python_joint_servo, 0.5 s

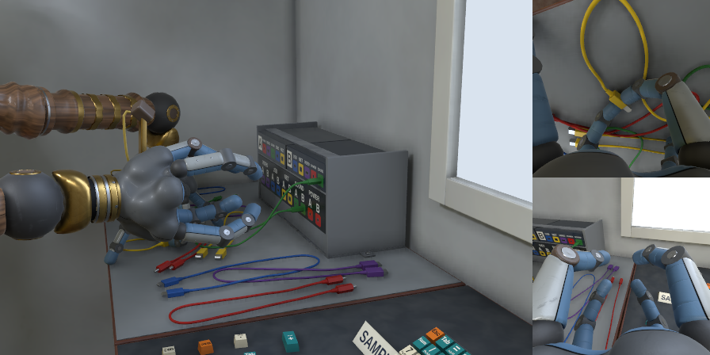R joints 102 62 -126 131 -43 -25 -133, 640 -303 1010, 96 25 -9, 12 -70 -70, 55, tips 0 -37 179, 37 0 179, 0 37 179, -37 0 179. L joints -75 68 105 108 -64 -83 -97, 575 83 798, 0 -1 -100, -51 86 -1, 6, tips 0 13 161, 142 0 161, 0 -13 161, -142 0 161. Torso joints 346. Base. Camera 460 -1056 1209, 27 93 -23, 96 -29 -3
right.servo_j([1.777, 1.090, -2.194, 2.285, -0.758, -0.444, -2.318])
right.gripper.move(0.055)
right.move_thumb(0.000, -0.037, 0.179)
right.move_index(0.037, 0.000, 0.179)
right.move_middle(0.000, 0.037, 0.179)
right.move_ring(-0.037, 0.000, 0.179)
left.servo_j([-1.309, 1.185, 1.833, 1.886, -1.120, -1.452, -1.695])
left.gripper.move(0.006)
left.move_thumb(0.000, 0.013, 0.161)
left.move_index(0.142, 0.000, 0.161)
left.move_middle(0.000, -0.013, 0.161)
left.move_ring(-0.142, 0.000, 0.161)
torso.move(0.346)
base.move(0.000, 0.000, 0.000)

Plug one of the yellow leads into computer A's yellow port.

right.servo_j([1.762, 1.111, -2.206, 2.317, -0.690, -0.462, -2.297])
right.move_index(0.038, 0.000, 0.179)
left.servo_j([-1.312, 1.210, 1.810, 1.915, -1.149, -1.473, -1.707])
left.gripper.move(0.000)
left.move_thumb(0.000, -0.001, 0.151)
left.move_index(0.127, 0.000, 0.171)
left.move_middle(0.000, 0.008, 0.144)
left.move_ring(-0.127, 0.000, 0.171)
